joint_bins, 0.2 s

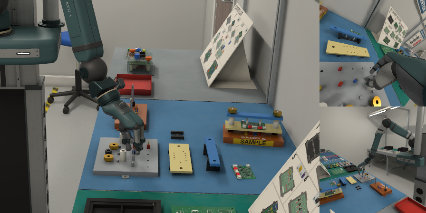R joints -46 50 111 -22 9, 433 421 50, -2 11 -99, 77 64 6, 9, tips 15 29 124, 15 64 125, 6 43 74. Torso joints 748. Base. Camera 1737 320 679, -93 12 -36, 11 99 4

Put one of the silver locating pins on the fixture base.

128 136 125 123 128 14 128 129 128 128 127 128 128 128 128 128 128 128 128
